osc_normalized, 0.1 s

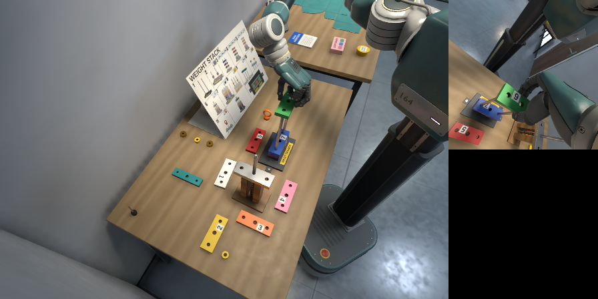R 231 -252 286, 9 9 -99, -60 80 2, 38, tips 15 11 125, 24 64 125, 6 64 125, -10 40 59, -21 38 54. Base. Camera 657 184 868, -22 -52 -82, -89 45 -4

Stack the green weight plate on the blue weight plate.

[-0.004, 0.002, -0.043, 0.000, 0.000, 0.000, 0.52, 0.000, 0.000, 0.000, 0.000, 0.000, 0.000, 0.000, 0.000, 0.000, 0.000, 0.000, 0.000, 0.000, 0.000, 0.000, 0.000, 0.000, 0.000]
